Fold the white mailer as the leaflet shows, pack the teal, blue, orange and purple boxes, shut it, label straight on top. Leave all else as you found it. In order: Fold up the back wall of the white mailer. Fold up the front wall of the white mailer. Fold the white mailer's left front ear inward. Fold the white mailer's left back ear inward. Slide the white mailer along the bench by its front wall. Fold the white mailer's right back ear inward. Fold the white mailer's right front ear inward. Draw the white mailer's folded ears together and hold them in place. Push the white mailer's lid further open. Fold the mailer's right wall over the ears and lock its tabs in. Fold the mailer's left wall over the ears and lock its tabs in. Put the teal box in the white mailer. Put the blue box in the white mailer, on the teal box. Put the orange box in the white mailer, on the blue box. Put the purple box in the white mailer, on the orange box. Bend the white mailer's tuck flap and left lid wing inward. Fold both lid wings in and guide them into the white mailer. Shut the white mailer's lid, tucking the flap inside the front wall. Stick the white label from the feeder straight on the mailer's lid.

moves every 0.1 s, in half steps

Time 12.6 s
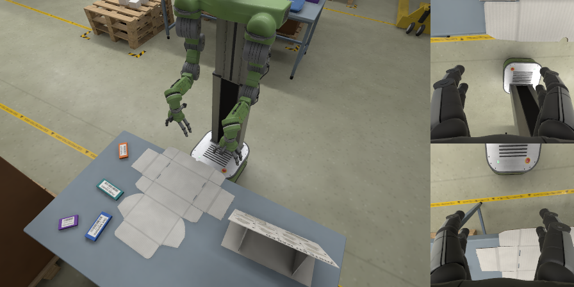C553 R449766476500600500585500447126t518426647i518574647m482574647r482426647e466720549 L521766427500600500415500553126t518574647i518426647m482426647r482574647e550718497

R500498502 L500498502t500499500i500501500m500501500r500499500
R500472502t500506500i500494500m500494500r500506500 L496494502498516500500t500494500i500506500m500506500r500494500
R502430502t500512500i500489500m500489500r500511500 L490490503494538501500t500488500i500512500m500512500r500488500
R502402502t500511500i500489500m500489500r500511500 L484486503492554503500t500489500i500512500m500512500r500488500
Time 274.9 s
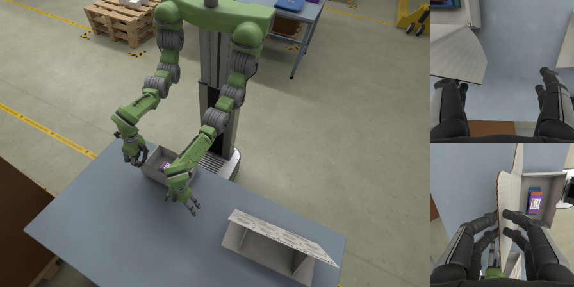C553 R420716384496600492545509589000t519493646i518507646m482507646r482493646e435677462 L467748351499600497589500454126t519574647i518426647m482426647r482574646e504688422

L557496511
L561490517
Rt500514493i500480490m500483492r500516492 L556486527
L549484537i500501500
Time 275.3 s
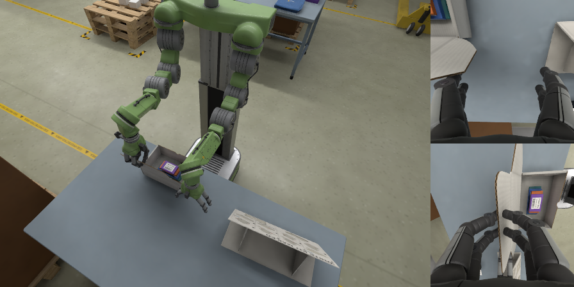C553 R420716384496600492545509589000t518493646i518507646m482508646r482493646e436678462 L481746355498600497589500454126t519574647i518426647m482426647r482574646e511693427

L538484548
L525484556
L509484561
L495484560
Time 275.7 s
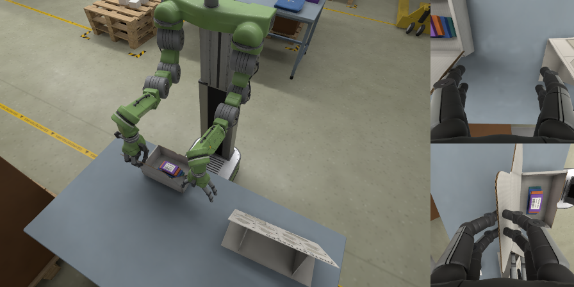C553 R420716385496600492545509589000t518493646i518507646m482508646r482493646e435678462 L485742366498600496589500454126t519574647i518427647m482426647r482574646e516696437

L485488553
L484492543
L487494529
L490496517i500498499
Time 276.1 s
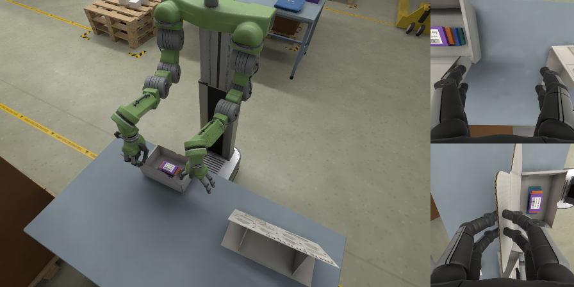C553 R420716385496600492545509589000t518493646i518507646m482508646r482493646e435678462 L483741374499600496589500454126t519574647i518428647m482426647r482574646e516696444

L495498508502500500500i500497499
L502500500i500496499
L509498489
L514494479t500497500i500501499m500503500r500496500
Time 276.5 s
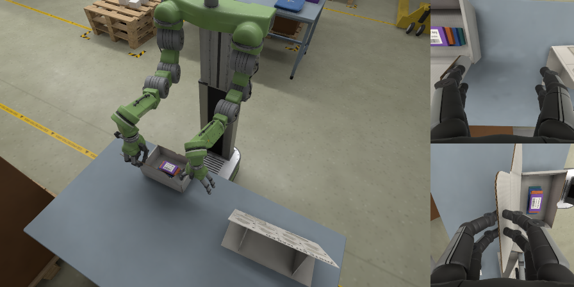C553 R420716385496600492545509589000t518493646i518507646m482508646r482493646e435678462 L484741372499600497589500454126t519574647i518427647m482426647r482573646e516696443

L519482468t500491500i500508500m500508500r500491501
L521466462t500488499i500511499m500511499r500488500
L518442459t500490500i500510500m500510500r500488500
L513430465t500492499i500510499m500510499r500489499
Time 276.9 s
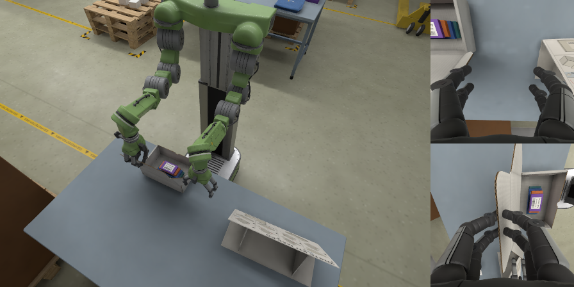C553 R420716385496600492545509589000t518493646i518507646m482508646r482493646e435678462 L487732363498600498589500454106t519561647i518439647m482438647r482559647e516690436

L508450481t500494500i500511500m500511500r500489500
Rt500515492i500480489m500483492r500515493 L502480496t500495500i500511500m500511500r500488500
Lt500494500i500512500m500512500r500488500
Lt500493500i500512500m500512500r500488500
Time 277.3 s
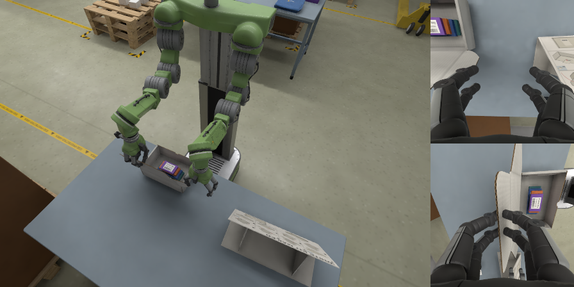C553 R420716385496600492545509589000t518493646i518507646m482508646r482493646e435678462 L488728362498600498589500454085t519554647i518453647m482452647r482546647e516685433

R500498504 Lt500492500i500512500m500512500r500488500
Lt500491500i500512500m500512500r500488500
Lt500491500i500512500m500512500r500488500
Lt500491500i500512500m500512500r500488500
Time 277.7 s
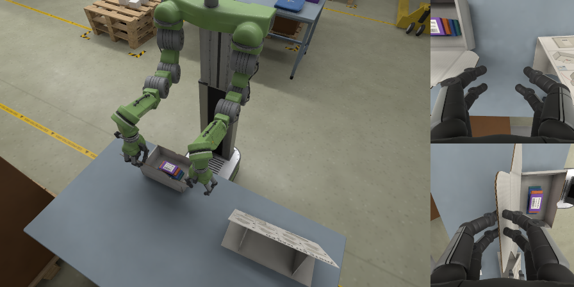C553 R420716385496600492545509589000t518493646i518507646m482508646r482493646e435678462 L488728362498600497589500454063t519544647i518465647m482464647r482534647e516685433

Lt500491500i500506500m500511500r500495500
Lt500488500i500505500m500505500r500495500
Lt500488500i500504500m500504500
Lt500498500i500503500
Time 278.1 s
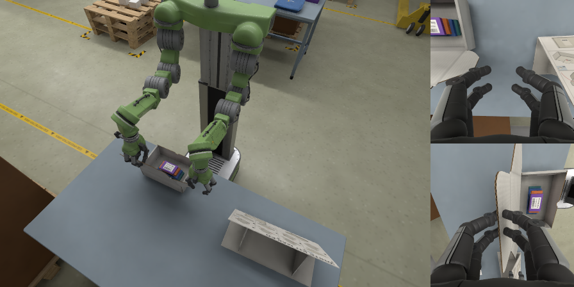C553 R420716385496600492545509589000t518493646i518507646m482508646r482493646e435678462 L488728362499600497589500454040t519530647i518473647m482474647r482526647e516686433

Lt500496499i500511498m500511498r500490498
R503498508496500502500 L500498502500504502500t500496500i500501500m500501500r500499500
R512496527485498507500 L498500504499514508500t500494499i500506498m500506498r500494498
R518496542477498510500 L494502503501524514500t500497501i500496501m500495501r500504501
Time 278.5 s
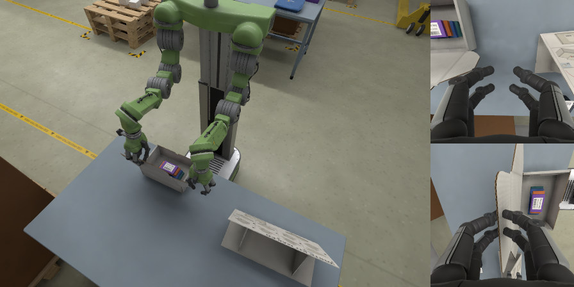C553 R421715387492599485544517588000t518493646i518507646m482507646r482493646e437681466 L487728361494600498585504448031t519526646i518479646m482479646r482521646e517686433

R522500546473498512500t500516492m500484493 L493500505501528516500m500497501
R519510540473498514500 L495500506501528516500i500496501m500496501
R513522531471498513500 L494504503501528516500
R510534523471498515500 L492504501501528516500
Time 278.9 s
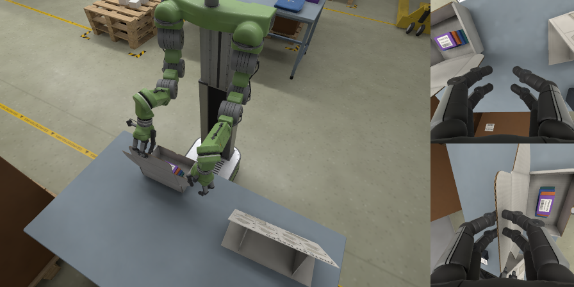C553 R425715395483591462539542582000t519492647i518506645m482506645r482492646e442697481 L486729362482598501571514431034t519525647i518475647m482475647r482525647e519688432

R509546517471500515500i500481490m500487494 L492504499501526516500
R507552515471500513500t500515493i500484493m500485492r500519490 L490504499501526516500
R505558512471500513500 L490504499501528516500
R503556510471500515500 L492504499501528516500
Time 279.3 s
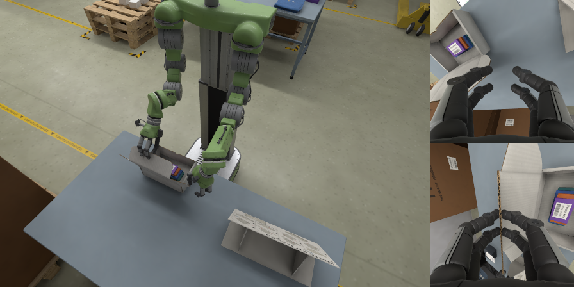C553 R426722397473577442533564569000t519491647i518504645m482504644r482491646e445713496 L484730362471596507553522418034t519525647i518475647m482475647r482525647e521689430

R503550508471500515500 L494502501501528516500
R503546506469500515500i500483491m500484492 L494502503499528516500
R501548506469500515500e504528545 L494500503499526516500e505508484
R502548504471500513500 L494502503501526514500
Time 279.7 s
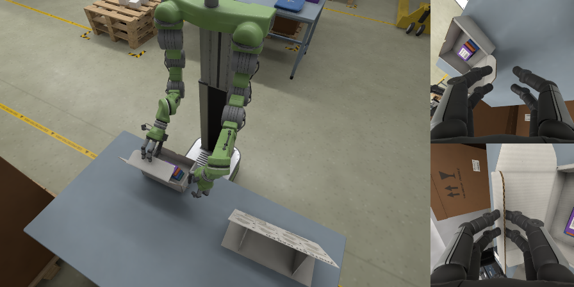C553 R426729397464558427525581552000t518491647i518505645m482506645r482491646e447724511 L482730363462592514532527409034t519525647i518475647m482475647r482525647e522690428

R500548504475498512500i500481490m500483491r500518492 L494504501501528514500
R500542502481498508500 L492504499501528516500
R500534502490500505500t500515493i500480489m500482489 L492502499501528516500
R500526502496500502500 L492502501501528516500
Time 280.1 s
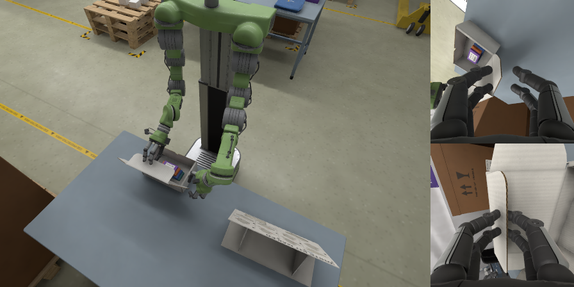C553 R426734396462545420520589541000t518491647i518506646m482507646r482491646e447728520 L480731362456587523508530405034t519525647i518475647m482475647r482525647e523689423

R502518504 L492504503501526516500
R501512506 L492504503501526516500
R503506506506498499500 L492502501499528516500
R503496508512500495500 L494502501499528516500
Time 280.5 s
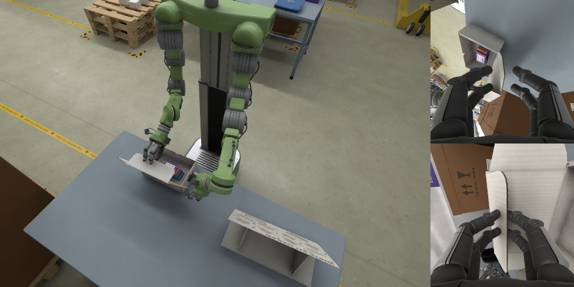C553 R426734397462546420520589541000t518491647i518506646m482507646r482491646e447728521 L478732363452581533485530406034t519525647i518475647m482475647r482525647e523687418

R505482512519500492500t500514494i500479488m500480488r500517492 L494502501501526516500
R505468514525500488500i500478487 L492502501501526514500
R505460512529500487500 L492502501499524512500
R503456508531500485500 L494502503499520512500
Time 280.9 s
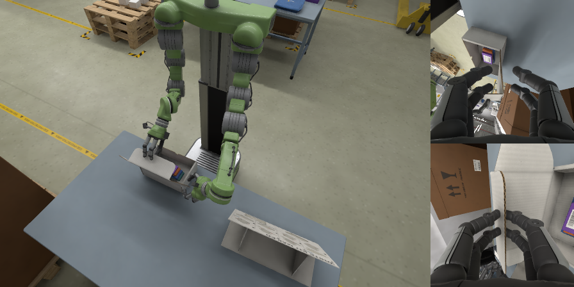C553 R427728399465559428526580554000t518491647i518505646m482506645r482491646e447724514 L477733363451576542466528410034t519525647i518475647m482475647r482525647e522683412

R500456502534500483500 L496500504499514508500
R498462500531498485500 L498498504500508504500
R500478502519498492500
L500498504
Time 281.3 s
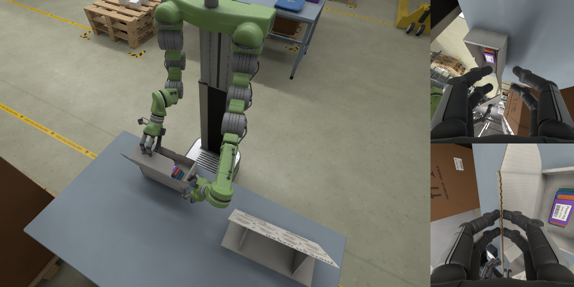C553 R427721399472576441532565568000t518491647i518505645m482505644r482491646e446715502 L476733363451574546458526413034t519525647i518475647m482475647r482525647e522682410

hold
R500498502
hold
hold
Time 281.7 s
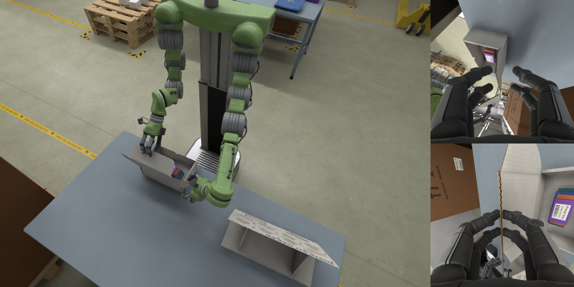C553 R427720400472576441532565568000t518491647i518505645m482505644r482491646e446715501 L476733363451574546459526413034t519525647i518475647m482475647r482525647e522682410

R500502500
Rr500516493
R500502502 L500498504
hold
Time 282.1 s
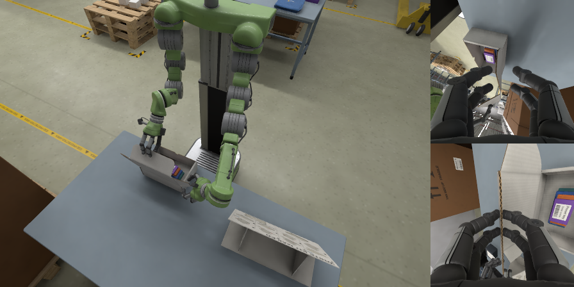C553 R427721399472576441532565568000t519491647i518504645m482505644r482491646e446715501 L476733363451574546459526413034t519525647i518475647m482475647r482525647e522682410

hold
Rt500513495i500481489m500484491r500514494
Rt500506498i500491496m500493497r500507498
Rt500499500i500500501m500501500r500500501
Ri500501500r500499500
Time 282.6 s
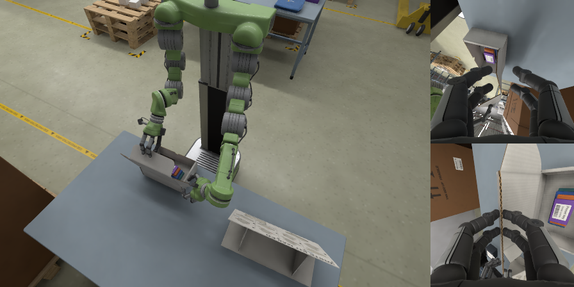C553 R427721399472576441532565568000t519489648i518506646m482506645r482489647e446715501 L476733363451574546459526413034t519525647i518475647m482475647r482525647e522682410

Rt500499499i500502499m500502499r500499499
Rt500498499i500502499r500498499
Rt500496500i500504500m500504500r500496500
Rt500490500i500511501m500511502r500490500
Rt500489500i500514501m500514502r500489500
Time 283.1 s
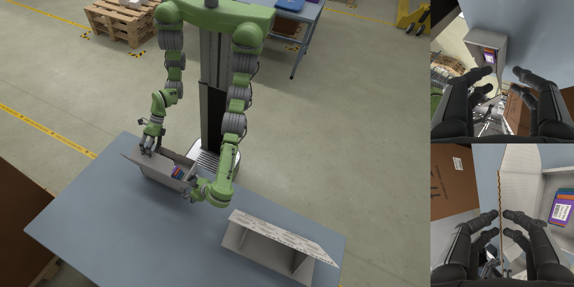C553 R427721399472576441532565569010t519484647i518510645m482510645r482485647e446715501 L476733363451574546459526413034t519525647i518475647m482475647r482525647e522682410

Rm500512502r500492500
Rt500497500i500507501
Ri500504501
Rm500502500
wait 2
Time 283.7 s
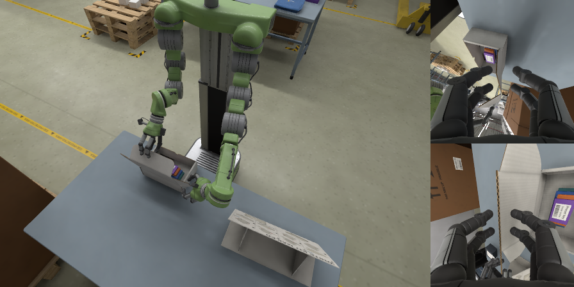C553 R427721399472576441532565569030t518477647i518523647m482523646r482477647e446715501 L476733363451574546459526413034t519525647i518475647m482475647r482525647e522682410

hold
hold
R500498504
hold
R500498504
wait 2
R500470526507500495500t500498500i500502500m500502500r500498500
R498446548513500487500
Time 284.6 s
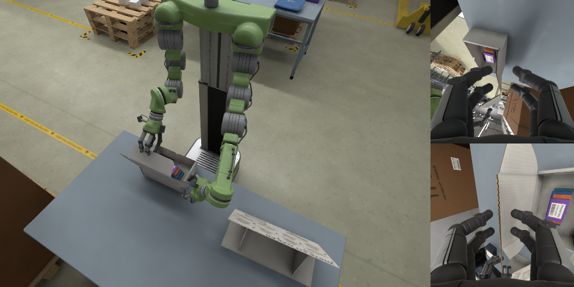C553 R427717403474578443534562570032t518476647i518524647m482524646r482476647e446714501 L476733363451574546459526413034t519525647i518475647m482475647r482525647e522682410

R483452557516500479500
R464474561516500475500
R448492564517498471500
R438506565517498467500
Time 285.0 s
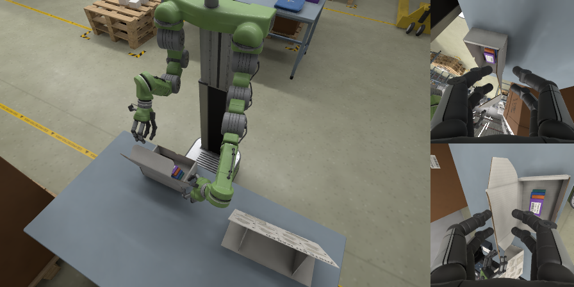C553 R420713416491588453544546577034t518475647i518525647m482525646r482475647e442706504 L476733363451574546459526413034t519525647i518475647m482475647r482525647e522682410

R436510565515500465500e463480511 Le498498498
R436510565515500465500e462482503
R437512553515498465500
R438516537517498465500e455468486
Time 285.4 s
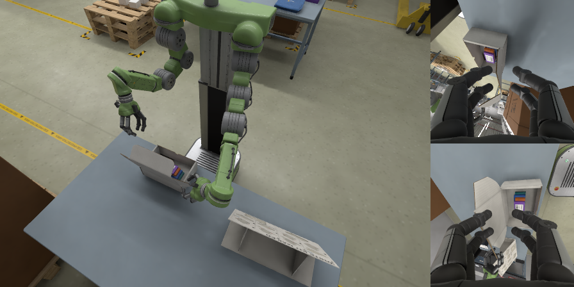C553 R407716428515592463553524582034t518475647i518525647m482525646r482475647e434701506 L476733363451574546459526413034t519525647i518475647m482475647r482525647e521681410

R443524513517500467500
R443528487515500467500
R445534467515500467500
R446536455515500469500
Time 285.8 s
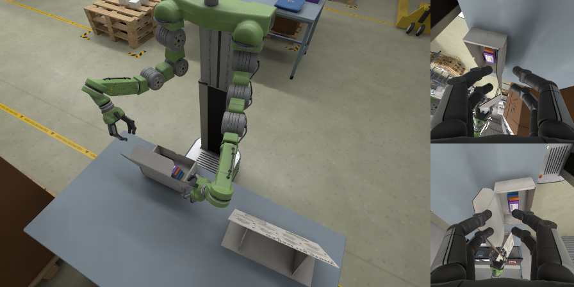C553 R397722425536589473555503583034t518475647i518525647m482525646r482475647e421693497 L476733363451574546459526413034t519525647i518475647m482475647r482525647e522681410

R448536449513500469500
R450534449511500469500
R454530456510500473500
R459528460510500479500
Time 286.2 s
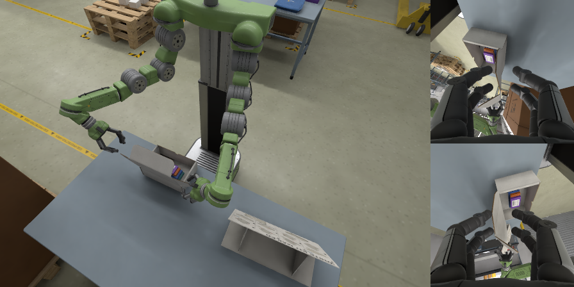C553 R385730414559579484551479583034t518475647i518525647m482525646r482475647e403685482 L476733363451574546459526413034t519525647i518475647m482475647r482525647e522681411

R469522469508502483500
R485510483
hold
hold
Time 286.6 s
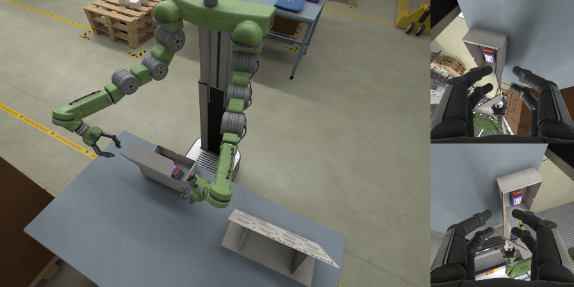C553 R382732410564576485550473582034t518475647i518525647m482525646r482475647e396681475 L476733363451574546459526413034t519525647i518475647m482475647r482525647e522681411

hold
hold
R502500502500500500500
R504500502
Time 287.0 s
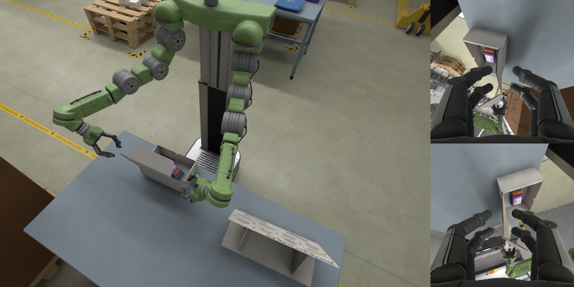C553 R382732410564576485551474582034t518475647i518525647m482525646r482475647e396681475 L476733363451574546459526413034t519525647i518475647m482475647r482525647e522681411

hold
R504498502
hold
hold
R524522500498500500500 L496512522498488498500e501544530
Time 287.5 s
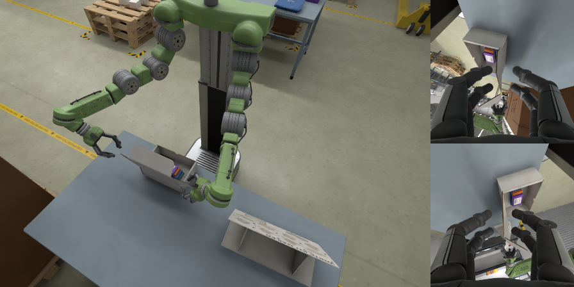C553 R382732410564576485551474582034t518475647i518525647m482525646r482475647e396681475 L476733363451574546459526413034t519525647i518475647m482475647r482525647e522681411

R544546498 L488524539494476495500
R548550498498502502500 L484528545494476495500
R542540498 L482528539496482498500
R534536497 L479534530500490498500
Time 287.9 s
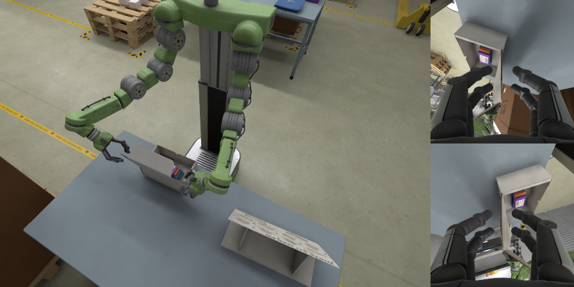C553 R391742409563576484552475582034t518475647i518525647m482525646r482475647e403692477 L473739370447577534474524406034t519525647i518475647m482475647r482525647e523696424

R529532495 L476536524
R521526494 L472538520
R514516497 L474536516
R510506501 L487522513
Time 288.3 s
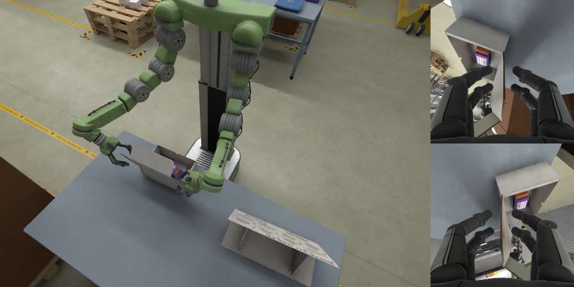C553 R395748407563576484552475582034t518475647i518525647m482525646r482475647e406696477 L467747374447577534476525406034t519525647i518475647m482475647r482525647e520702428

R506500505
hold
hold
hold
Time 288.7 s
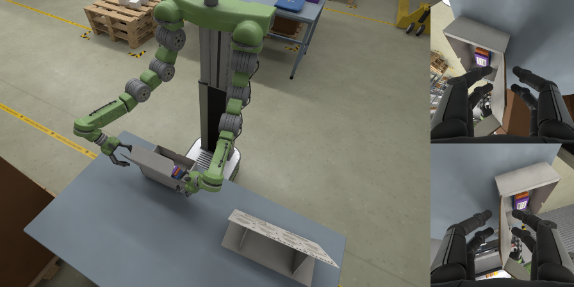C553 R396748407563576483552475582034t518475647i518525647m482525646r482475647e406697478 L467748375447577534476525406034t519525647i518475647m482475647r482525647e520703428

hold
L500498500
hold
hold
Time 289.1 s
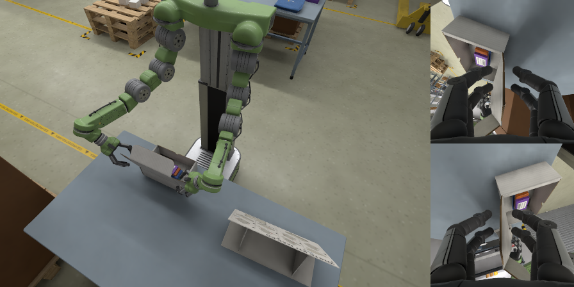C553 R396748407563576483552475582034t518475647i518525647m482525646r482475647e406697478 L466748375447577534476525406034t519525647i518475647m482475647r482525647e520703428

hold
Rt500506500i500495500m500495500r500506500 L502498502t500494500i500505500m500505500r500495500
hold
Rt500506500i500495500 Lt500494500i500505500m500505500r500495500
Rt500506500i500494500m500495500r500506500 Lt500494500i500505500m500505500r500495500
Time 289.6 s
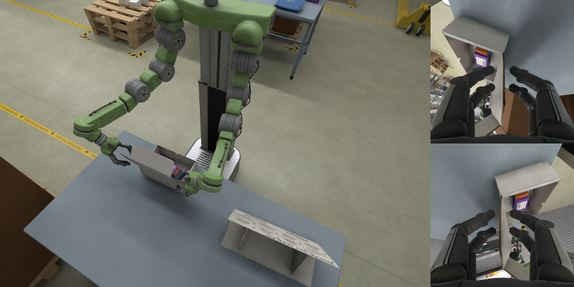C553 R396748407563576483552475582025t518480647i518521647m482521646r482480647e406697478 L467748374447577534476525406025t519520647i518479647m482479647r482521647e520703428

Rt500506500i500495500m500495500r500506500 Lt500494500i500505500m500505500r500495500
Rt500506500i500495500m500495500r500506500 Lt500494500i500505500m500505500r500495500
Rt500506500i500494500m500495500r500506500 Lt500494500i500505500m500505500r500495500
Rt500506500i500494500m500495500r500506500 Lt500494500i500505500m500505500r500495500
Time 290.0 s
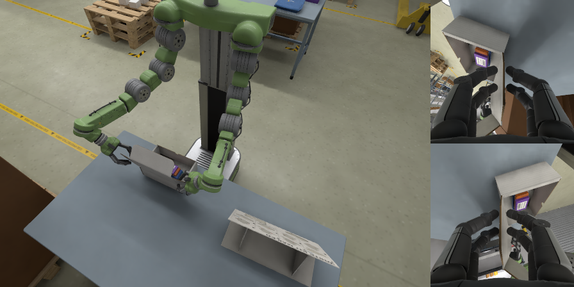C553 R396748407563576483552475582011t519488647i518515647m482515647r482487647e406697478 L467748374447577534476525406012t519512647i518485647m482485647r482515647e520703428

Rt500506500i500494500m500495500r500506500 Lt500494500i500505500m500505500r500495500
Rt500506500i500494500m500495500r500506500 Lt500494500i500505500m500505500r500494500
Ri500494500m500495500r500506500 Lt500495499i500505500m500505500r500494500
Rt500501499i500499499m500495500 Lt500499499i500506500m500503500r500494500
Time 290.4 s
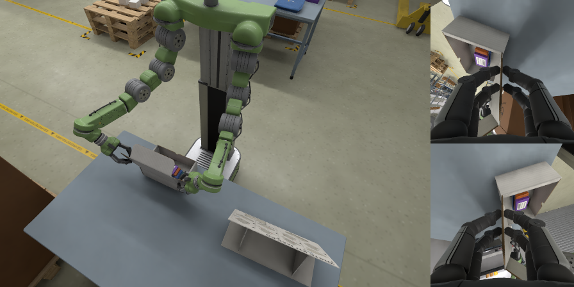C553 R396748407563576483552475582000t519493648i518510648m482510647r482493647e406696478 L467748374447577534476525406001t519506648i518490647m482489647r482509647e520703428

Rt500505497i500493497m500495498r500505497 Lt500496498i500504498m500504498r500496498
Rt500511494i500486493m500489494r500513493 Lt500490496i500511495m500511495r500491495
Rt500516492i500479489m500482490r500519489 Lt500485493i500517491m500518491r500484491
Ri500479489m500482490r500519489 Lt500484492i500519490m500519490r500483491
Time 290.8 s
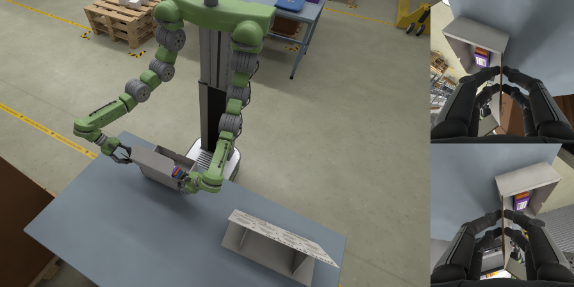C553 R396749407563576483552475582000t519495646i518508647m482509646r482495646e406697478 L466748374447577534476525406000t519505647i518491647m482491646r482506646e520703428

Rm500482491
Rr500518490 Li500519490
Lt500486493
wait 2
R503498506502510502500 L502498504498492500500
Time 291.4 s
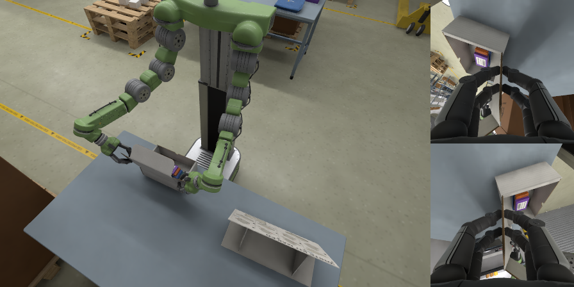C553 R396749407562576483552475581000t519495646i518508647m482509646r482495646e406697478 L466748374447578534476524406000t519505647i518491646m482492646r482505646e520703428

R505496509502520504500 L503498508498484498500
R509496513502524504500 L505498510498482496500
R509498513502524504500 L503498510498482496500
R509498511503524506500 L503498510498482496500
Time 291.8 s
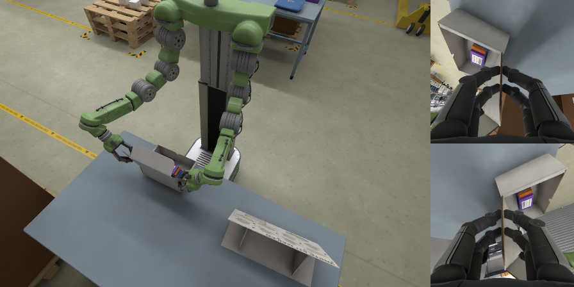C553 R397748409555579474567477571000t518495646i518508646m482509646r482495646e411702484 L467748376445580525490523403000t519505647i518492646m482492646r482505646e522706434

R509498507503526506500 L501500510498480496500
R509500507504528504500 L501500512498476496500
R511500509504530504500 L501500514497472494500
R515498509503532506500 L499500516497470494500
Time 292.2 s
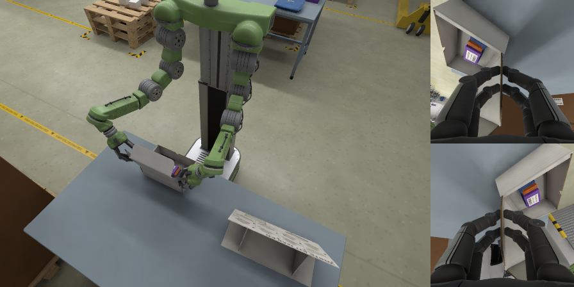C553 R399748410545582465581479554000t518495646i518508646m482509646r482495646e417707491 L467747378445583512509521403000t519505647i518492646m482492646r482505646e523710441

R517498508503534508500 L499500516497466494500
R517500508503536508500 L497500516497466492500
R518500506503534506500 L495500516497466492500
R518500504503534506500 L495500516497466494500
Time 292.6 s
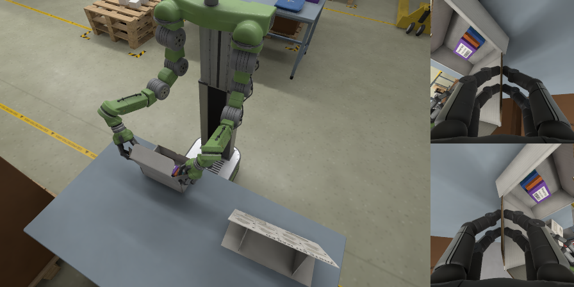C553 R401747411529586457594483530000t518495646i518508646m482509646r482495646e425712498 L466747380449586496535517408000t519505647i518492646m482492646r482505646e524714451

R516500503503534506500 L495500514497466494500
R518498502503532506500e526518520 L493500513499468494500
R518500500503532506500e525516516 L491500513499468494500i500519490m500518491r500485492
R518500500503532506500e525512514 L491500513497468494500e499504530
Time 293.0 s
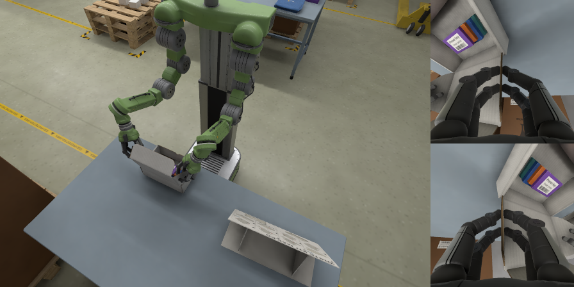C553 R403747412513588455599488506000t519495646i518508646m482509646r482495646e432715503 L465747382456588482557512419000t519505647i518492646m482492646r482506646e524717458

R518500500503530506500 L491500513497468494500e500500526
R518500500501532506500 L491500513497468494500e498502524
R518500500501532506500 L489502511495468493500
R518502498501532508500 L489502511495466493500
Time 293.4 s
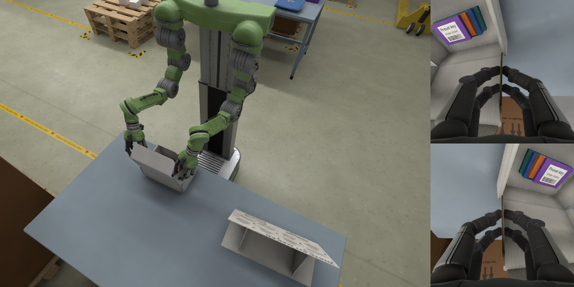C553 R405747412500589455599492485000t519495646i518508646m482508646r482495646e437717506 L464746384465589471573507432000t519505647i518492646m482492646r482506646e523717464

R518502498501534508500 L489502513494466495500
R518502498499534508500 L489502513494466495500
R518504498499532508500 L489504513492468495500
R520506504495526510500 L493506515488474499500
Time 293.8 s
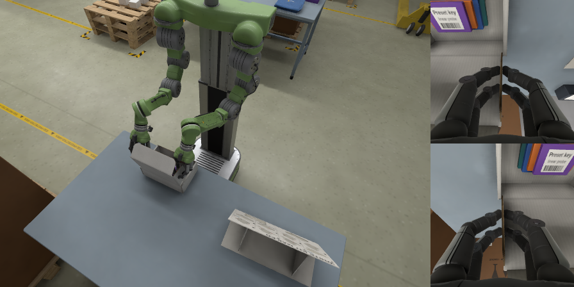C553 R408747412481588457591499458000t519495646i518508646m482508646r482495646e441717508 L462746386479588458589500455000t519505647i518492646m482492646r482506646e522717467

R519510510487520511500 L496508520484480505500
R518514518479514512500 L502514524479486508500
R518518522473506514500 L508516527473494512500
R516520526471500513500 L510520527469498515500
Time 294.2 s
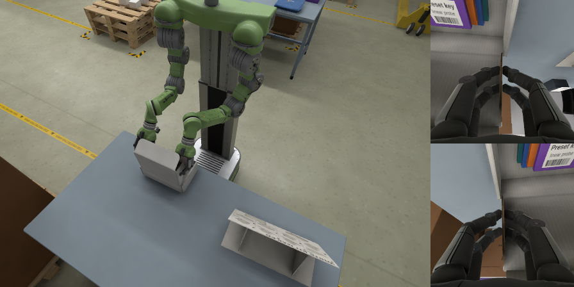C553 R411748415469577445587500450000t518495646i518508646m482508646r482494646e445722519 L463748391477578442593500463000t519505647i518492646m482492646r482506645e528722476

R516522526469500515500 L512522527469500515500
R514522523471500515500 L512520525471500513500
R514522521473498514500 L510520523471502513500
R512522519475498512500 L508520519473502514500
